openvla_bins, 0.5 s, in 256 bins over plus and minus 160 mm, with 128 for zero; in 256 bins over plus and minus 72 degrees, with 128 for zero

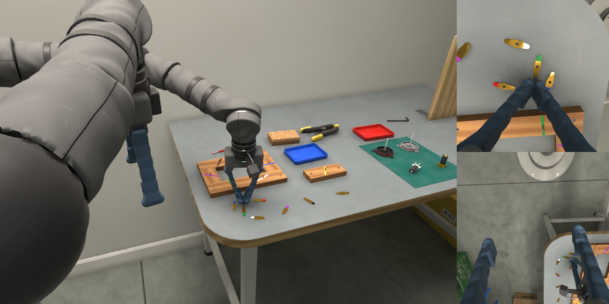R -150 41 560, 2 85 52, -42 -46 78, 124. L 43 131 912, 2 85 52, -100 4 -2, 0. Camera 607, -2 -85 -52

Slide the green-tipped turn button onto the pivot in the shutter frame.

128 128 128 128 128 128 255 127 133 131 128 128 128 0
